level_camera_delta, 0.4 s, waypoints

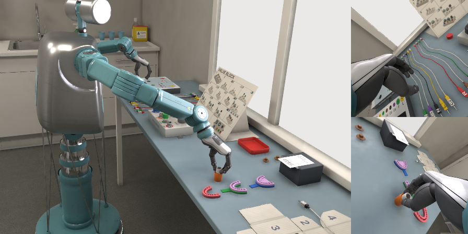R 189 665 1196, 0 100 0, 85 0 -53, 13, tips 16 31 124, 23 59 126, 8 60 125. L -177 551 2076, 0 100 0, -93 0 -37, 34, tips 15 -22 124, 24 -72 125, 6 -71 125. Base. Camera 716, 1 36 93, 100 -3 0

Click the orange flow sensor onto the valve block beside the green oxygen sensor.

R494427513500497500487t503530488i497484493m498485493 L500500500500500500501t500501500i500500500m500500500 B500500500
